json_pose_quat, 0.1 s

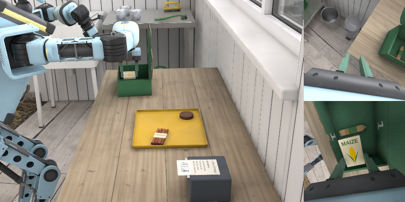R 525 -195 92, -1 0 -100, 90 -43 -1, 55. L 537 155 143, 45 -8 -89, -18 -98 -1, 30. Base. Camera -194 -1694 669, 45 80 -40, 87 -50 -3
{"right": {"position": [0.525, -0.195, 0.092], "rotation": [0.001, -0.847, -0.532, 0.005], "gripper": 0.055}, "left": {"position": [0.537, 0.155, 0.143], "rotation": [0.018, 0.968, -0.090, 0.233], "gripper": 0.030}, "base": [0.000, 0.000, 0.000]}

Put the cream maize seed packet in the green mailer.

{"right": {"position": [0.525, -0.196, 0.050], "rotation": [0.001, -0.847, -0.532, 0.002], "gripper": 0.052}, "left": {"position": [0.537, 0.155, 0.144]}}
